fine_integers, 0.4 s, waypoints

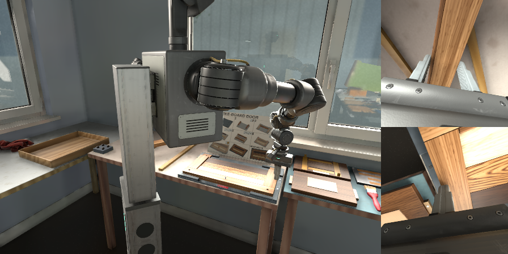R 524 -15 44, 0 0 -100, -59 81 0, 0. L 186 552 94, 4 3 -100, 11 -99 -2, 55. Base. Camera -207 -756 593, 35 89 -30, 93 -36 0
52394,-1515,4431,-9780,29832,-15,0,18569,55173,9356,-31129,-1701,-577,5466,0,0,0

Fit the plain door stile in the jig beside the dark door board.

52414,-1520,2921,-9785,29848,43,10,19930,50425,9374,-30478,-6648,-839,4496,-5,2,1
